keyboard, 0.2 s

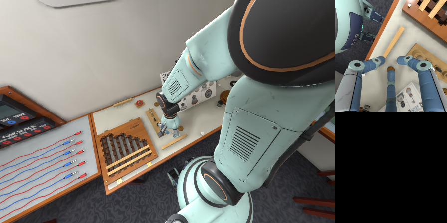R 24 568 242, 8 99 -14, -50 16 85, 30, tips 0 -23 147, 20 11 146, -20 12 146. Base. Camera 693, 0 83 55, 100 0 0

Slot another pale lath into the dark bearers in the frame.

> d50 f3 w29 x1
